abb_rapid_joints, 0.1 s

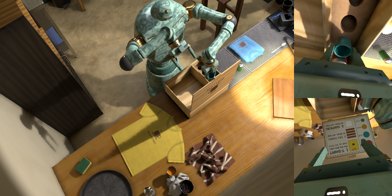R joints 144 37 -84 117 -128 109 -140, 500 -113 398, 74 9 -67, -11 99 1, 109. L joints 112 22 -95 98 -126 102 -136, 548 60 114, 21 0 -98, 1 100 0, 51. Torso joints 220. Base. Camera 1142 -649 1650, -43 15 -89, 58 80 -15
T_ROB_R: MoveAbsJ [144.1,37.3,-83.8,116.7,-128.2,108.5,-139.8], vmax, fine, tool0;
T_ROB_R: g_MoveTo 108.6;
T_ROB_L: MoveAbsJ [111.6,21.9,-94.8,97.7,-126.3,101.5,-135.8], vmax, fine, tool0;
T_ROB_L: g_MoveTo 51.2;
Set_torso [220.4];
Set_base [0.0,0.0,0.0];

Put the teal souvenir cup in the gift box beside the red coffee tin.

T_ROB_L: MoveAbsJ [111.7,21.9,-94.8,97.7,-126.2,101.6,-135.8], vmax, fine, tool0;
T_ROB_L: g_MoveTo 66.2;
Set_base [0.1,0.0,0.0];
